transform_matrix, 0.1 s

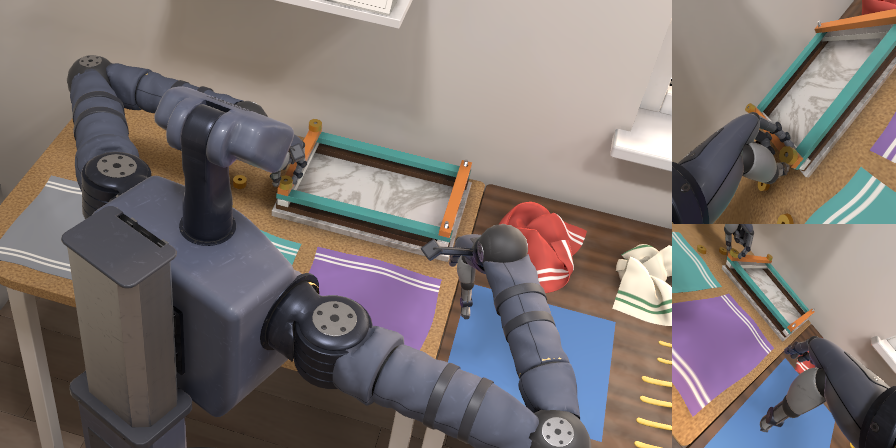R 405 -245 932, 0 0 -100, 74 67 0, 96, tips 15 -12 123, 21 106 124, 4 106 125, -13 107 122, -28 104 102. L 455 194 869, 0 0 -100, -100 -5 0, 4, tips 3 -34 124, 26 -62 125, 6 -44 70, -10 -42 62, -22 -40 56. Base. Camera -674 -733 2144, 59 42 -69, 63 -77 8
right matrix: -0.667 0.745 -0.001 0.405 0.745 0.667 0.000 -0.245 0.001 0.000 -1.000 0.932; gripper: 0.096; thumb: 0.015 -0.012 0.123; index: 0.021 0.106 0.124; middle: 0.004 0.106 0.125; ring: -0.013 0.107 0.122; little: -0.028 0.104 0.102
left matrix: 0.054 -0.999 -0.002 0.455 -0.999 -0.054 0.002 0.194 -0.002 0.002 -1.000 0.869; gripper: 0.004; thumb: 0.003 -0.034 0.124; index: 0.026 -0.062 0.125; middle: 0.006 -0.044 0.070; ring: -0.010 -0.042 0.062; little: -0.022 -0.040 0.056
base: 0.000 0.000 0.000

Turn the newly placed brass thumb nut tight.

right matrix: -0.667 0.745 -0.001 0.405 0.745 0.667 0.000 -0.245 0.001 -0.001 -1.000 0.932
left matrix: 0.054 -0.999 -0.002 0.455 -0.999 -0.054 0.002 0.195 -0.002 0.002 -1.000 0.869; gripper: 0.000; thumb: 0.000 -0.035 0.124; index: 0.030 -0.060 0.125; middle: 0.006 -0.044 0.069; little: -0.021 -0.041 0.055
